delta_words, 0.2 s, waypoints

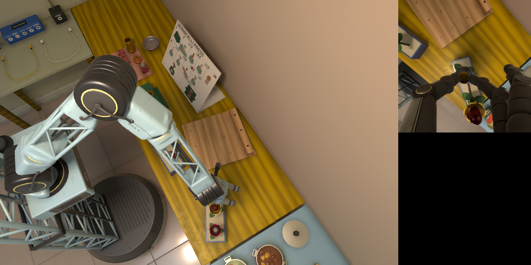R 17 1161 229, 9 97 20, 94 -2 -34, 19, tips 0 -23 175, 30 95 177, 0 19 177, -30 95 177. Base. Camera 1401, -4 92 39, 100 4 0

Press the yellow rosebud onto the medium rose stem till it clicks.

R left 1 down 3 tipaway 0 close 15t500513495i500500500m500482492r500500500 B500500500
